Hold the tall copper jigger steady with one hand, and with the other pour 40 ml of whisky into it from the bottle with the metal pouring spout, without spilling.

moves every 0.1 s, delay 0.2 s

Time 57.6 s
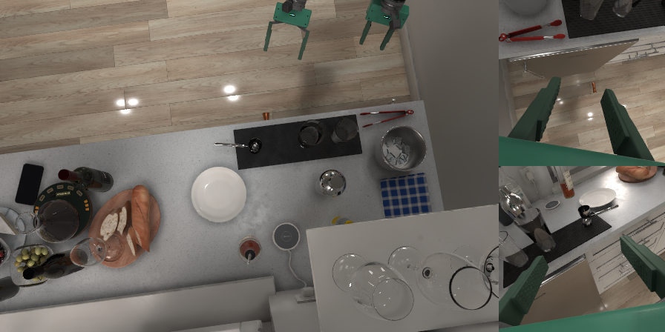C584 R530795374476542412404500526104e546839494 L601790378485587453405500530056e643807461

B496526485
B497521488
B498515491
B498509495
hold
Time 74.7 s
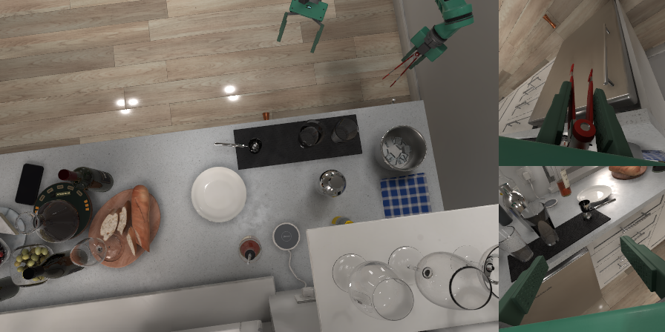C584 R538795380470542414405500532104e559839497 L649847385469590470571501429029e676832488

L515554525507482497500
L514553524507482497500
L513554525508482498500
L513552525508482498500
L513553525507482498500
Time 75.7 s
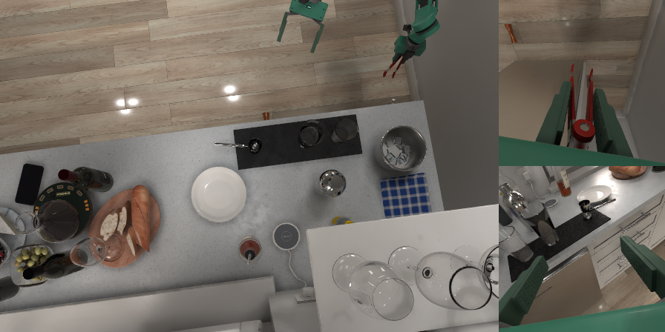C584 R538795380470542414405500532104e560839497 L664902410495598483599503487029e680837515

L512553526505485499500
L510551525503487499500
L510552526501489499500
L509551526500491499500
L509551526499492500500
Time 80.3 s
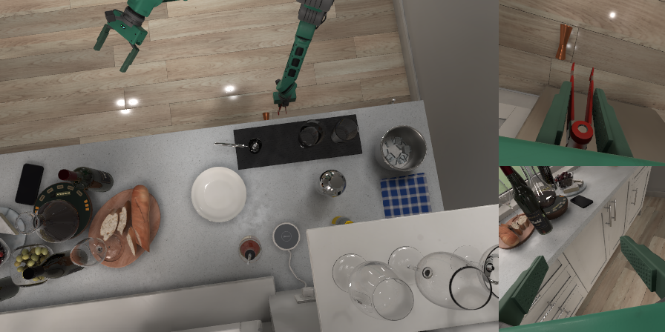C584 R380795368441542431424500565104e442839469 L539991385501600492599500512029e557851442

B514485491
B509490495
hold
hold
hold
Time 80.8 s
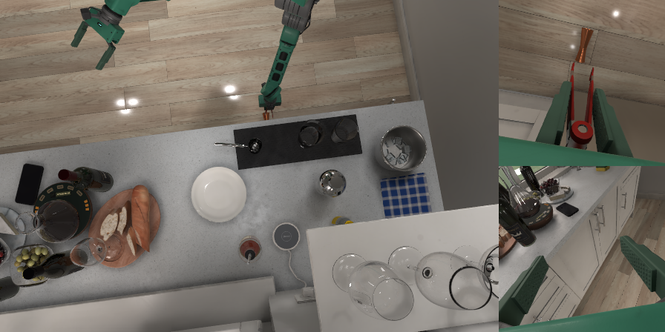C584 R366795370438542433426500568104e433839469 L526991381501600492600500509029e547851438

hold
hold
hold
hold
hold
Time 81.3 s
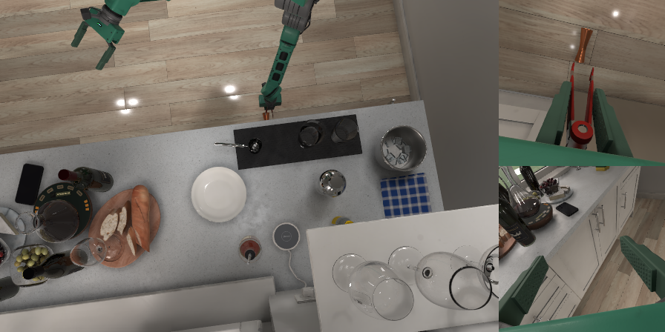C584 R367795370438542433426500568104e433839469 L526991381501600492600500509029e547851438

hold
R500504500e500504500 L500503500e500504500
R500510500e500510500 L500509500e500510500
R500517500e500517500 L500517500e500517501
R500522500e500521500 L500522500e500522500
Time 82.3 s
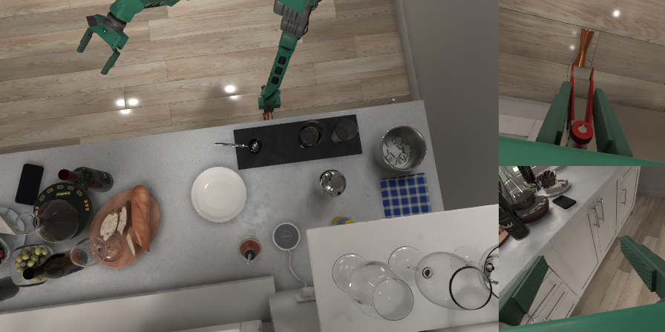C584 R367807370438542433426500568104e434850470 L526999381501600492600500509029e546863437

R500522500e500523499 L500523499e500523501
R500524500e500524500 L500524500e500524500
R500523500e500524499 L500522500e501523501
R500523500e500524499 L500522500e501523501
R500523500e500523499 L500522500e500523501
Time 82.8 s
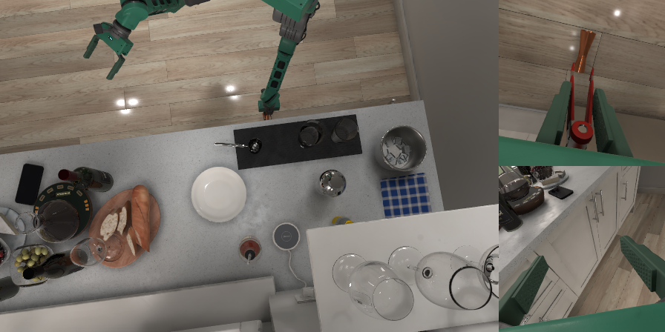C584 R367821370438542433426500568104e434865470 L526999381501600492600500509029e546878437

R500524500e500523500 L500523500e500524500
R500522500e500523500 L500522500e500523501
R500518500e499521497 L500519500e501521504
R500513500e498517496 L500513500e502517505
R500506500
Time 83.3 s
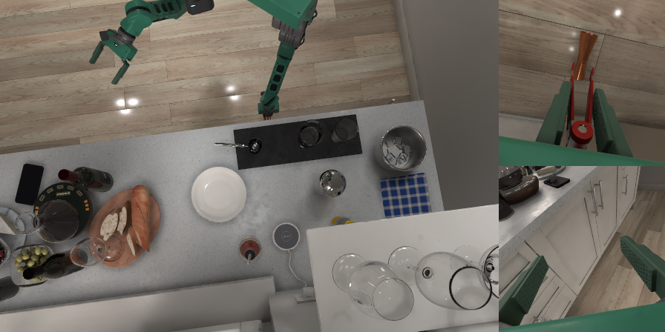C584 R367831370438542433426500568104e434875470 L526999381501600492600500509029e546887437

hold
hold
hold
hold
L500505498
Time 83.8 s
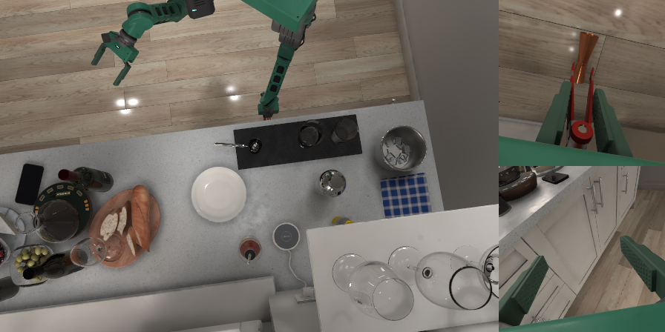C584 R367835370438542433426500568104e433879469 L526999381501600492600500509029e547891438

L500510497500499500500
L500515496
L500517496
L500518498500499500500
L500516499
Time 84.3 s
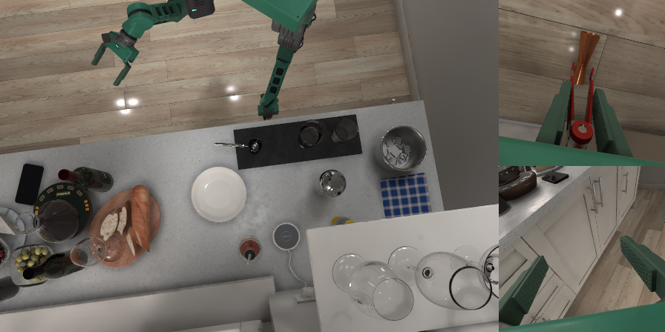C584 R367835370438542433426500568104e433879469 L526999380501600492600500509029e545893435

L500514500
L500511500
L500508501
L500506500
hold
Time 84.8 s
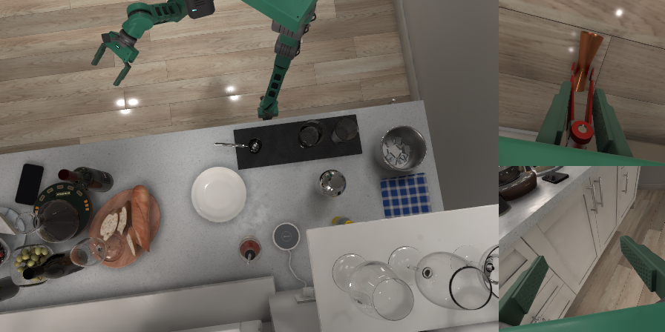C584 R367835370438542433426500568104e433879469 L526999380501600492599500510029e542897426

hold
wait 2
L500500501500500500490
L500500500500500500490
L500500500500500500490
hold
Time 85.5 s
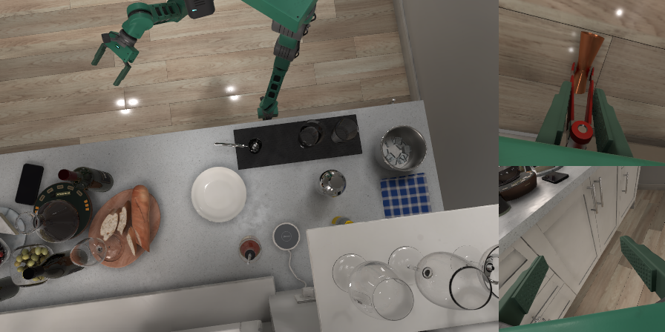C584 R367835370438542433426500568104e433879469 L526999380501600492599500510029e542897425

L500500500500500500490
L500500500500500500490
L500500500500500500490
hold
hold
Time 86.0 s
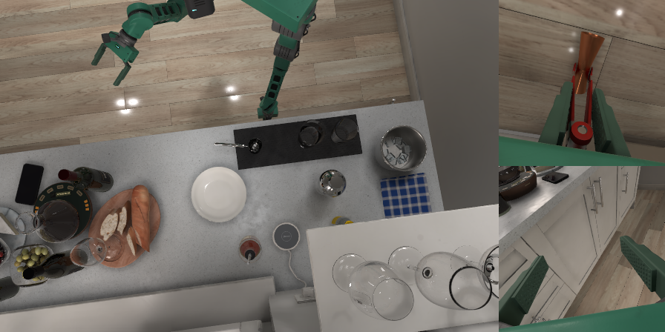C584 R367835370438542433426500568104e433879469 L526999380501600492599500510025e542897425

hold
L501494500
L501487500
L500478500
L500473500
L500475500
L500482499
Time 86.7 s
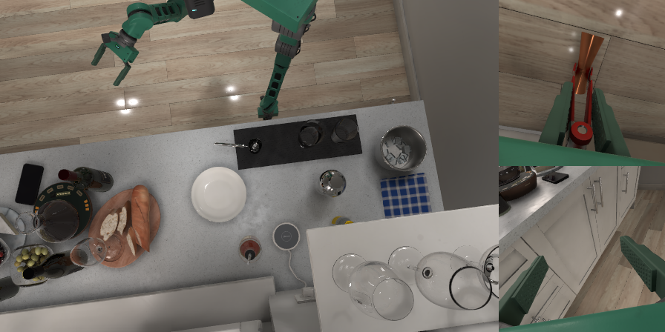C584 R367835370438542433426500568104e433879469 L526999380501600492599500510025e545894433

L500490499
hold
hold
hold
hold
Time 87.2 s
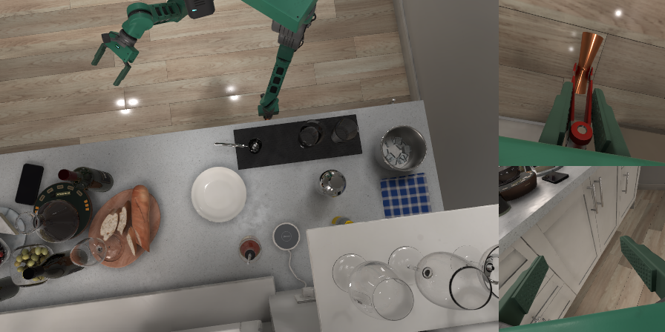C584 R367835370438542433426500568104e433879469 L526999380501600492599500510025e546892437

hold
hold
hold
hold
hold
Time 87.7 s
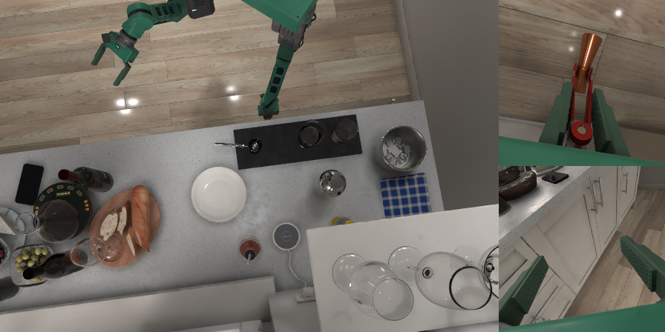C584 R367835370438542433426500568104e433879469 L526999380501600492599500510025e546892437

hold
hold
L500499499
R500496500e500496500 L500496499e500496501
R500490500e500490500 L500490499e500490501
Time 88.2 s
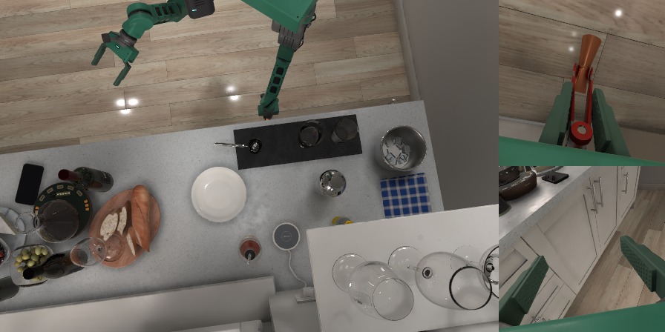C584 R367835370438542433426500568104e433879469 L526999380501600492599500510025e546892437

R500483500e500483500 L500483500e501483500
R500478500e500479499 L500477500e501478501
R500473500e499475497 L500472500e502475504
R500472499e499474497 L500471500e502474504
R500473499e499474498 L500473500e501474503
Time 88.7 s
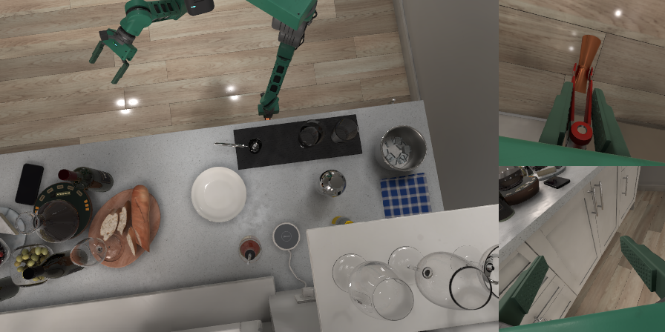C584 R367827370438542433426500568104e433871468 L526999380501600492599500510025e546883438

R500476500e500476500 L500476500e500476500
R500477500e500477501 L500477500e500476499
R500476500e500476500 L500476500e500476500
R500477500e500477500 L500476500e500476500
R500476500e500477500 L500476500e500476501
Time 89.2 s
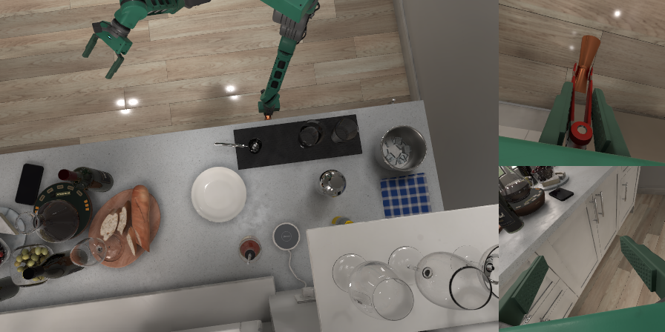C584 R367815370438542433426500568104e433860468 L526999380501600492599500510025e547873438

R500477500e500477500 L500476500e500476500
R500476500e500476500 L500476500e500476500
R500477500e500476501 L500476500e500476500
R500477500e501476501 L500477499e500476500
R500482500e501479503 L500481499e499479497
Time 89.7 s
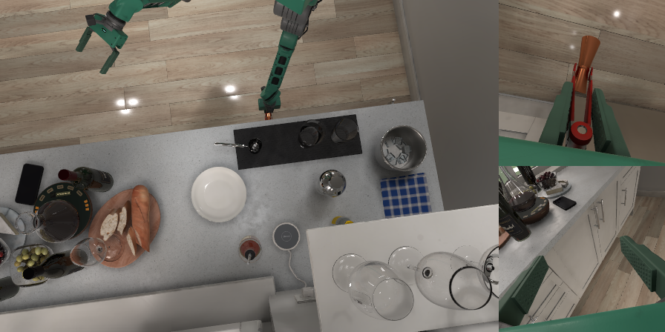C584 R367803370438542433426500568104e433848468 L526999380501600492599500510025e547861438

R500487500e502483504 L500487500e498483496
Le499491497
hold
L500499500
R500498500
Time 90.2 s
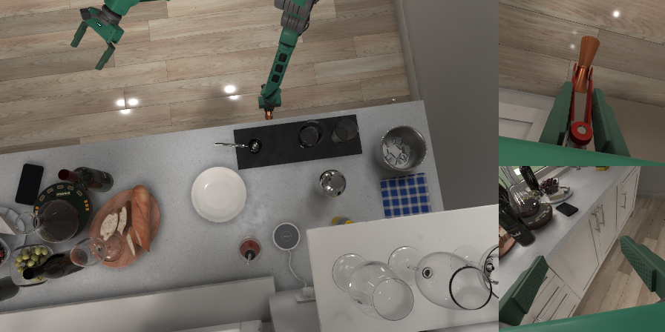C584 R367795370438542433426500568104e433839469 L526992380501600492599500510025e546852436

hold
hold
B498501502
B490503507
R501500500 B478506516
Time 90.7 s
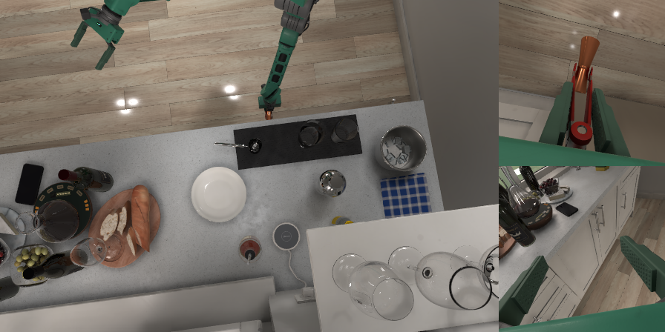C584 R367795370438542433426500568104e433839469 L526992380501600492599500510025e546852437

B466508525
B455511533
B446513539
B440514544
B436514547
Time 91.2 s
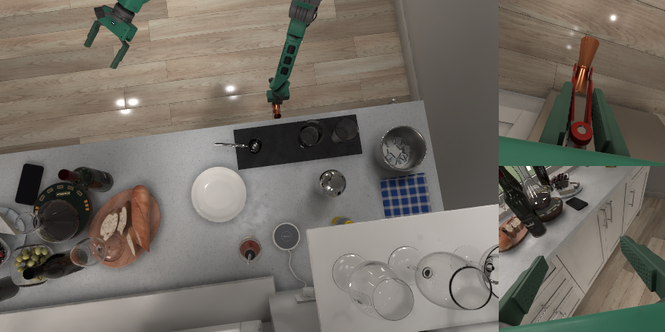C584 R381795371443542429422500563104e442839474 L540992391501600492599500517025e556852450

B435515548
B435515548
L500499500 B439514545
B445512540
B454511534
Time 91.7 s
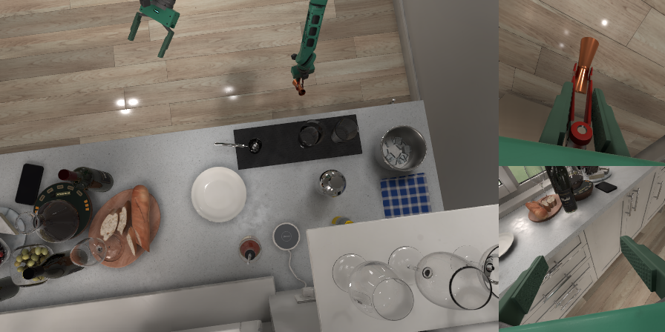C584 R419795379455542421413500549104e461839491 L572992425503600492594500533025e578852485

B464509526
B476506518
B488503509
hold
hold
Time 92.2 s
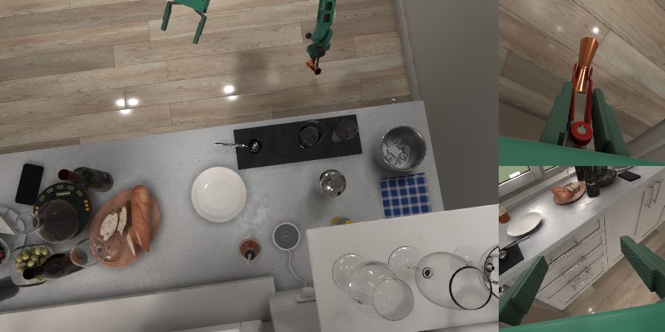C584 R444795389465542416408500539104e472839504 L591992452504600493590500544025e589852512

hold
hold
hold
hold
hold
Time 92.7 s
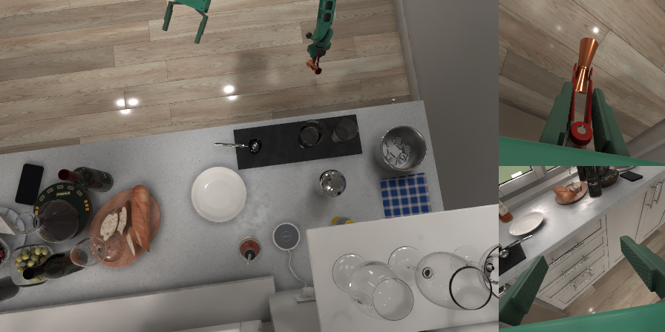C584 R444795388465542416408500538104e472839504 L590992452504600493590500544025e589852513

hold
hold
hold
hold
L498494494498501499500
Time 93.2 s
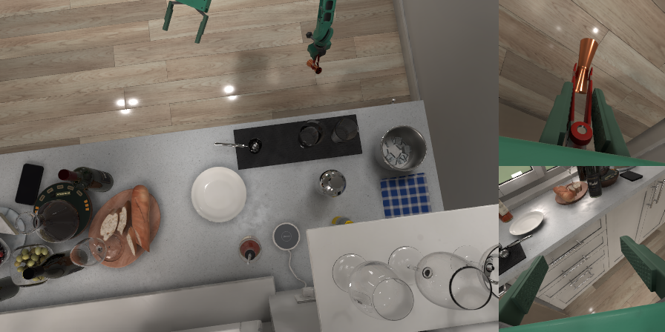C584 R444795389465542416408500538104e473839504 L591992452504600493590500544025e589852513

L495487488495503498500
L492479481492504497500
L490473475490506495500
L487465467487507494500
L484458461485509493500
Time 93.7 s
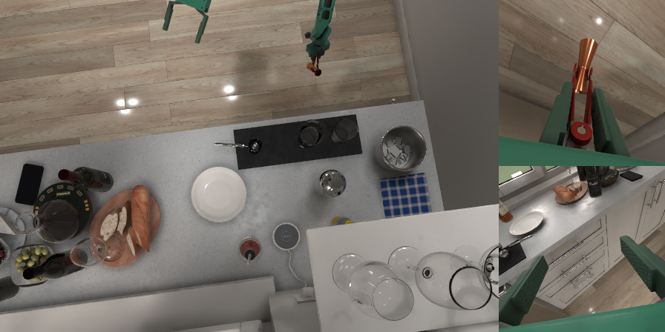C584 R444795389465542416408500538104e473839504 L588986447507599485592500540025e592851516

L483455460484509493500
L482454459484509493500
L482453462485510492500
L482450464485511491500
L482449469486511490500
